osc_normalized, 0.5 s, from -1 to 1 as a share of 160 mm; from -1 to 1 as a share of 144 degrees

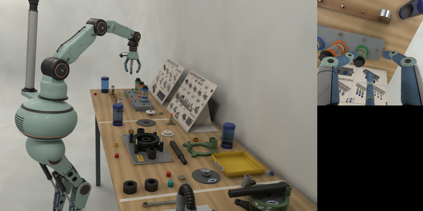R 612 84 192, -2 3 -100, 72 69 1, 67, tips 0 -42 147, 36 21 146, -36 20 147. Base. Camera -825 -1632 641, 68 67 -30, 71 -70 5

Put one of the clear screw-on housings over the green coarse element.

[-0.244, 0.526, 0.027, -0.003, -0.003, 0.133, 0.05, 0.000, 0.000, 0.000, 0.000, 0.000, 0.000, 0.000, 0.000, 0.000, 0.000, 0.000, 0.000]
